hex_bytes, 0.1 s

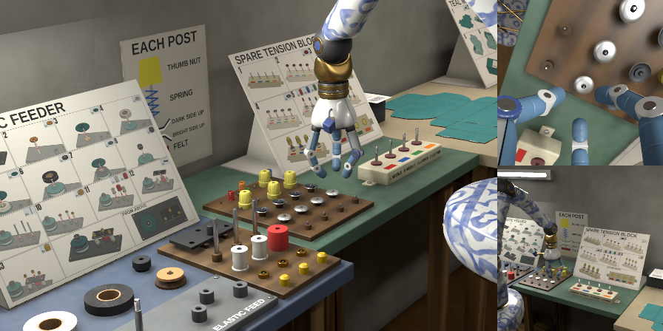R 151 512 1453, 1 100 0, -75 1 66, 36, tips 0 -26 147, 23 13 147, -23 13 147. Base. Camera 582, -1 32 95, 100 4 0

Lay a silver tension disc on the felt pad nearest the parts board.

80A7FE83A800800800BEF800800800800800800800800800800800800
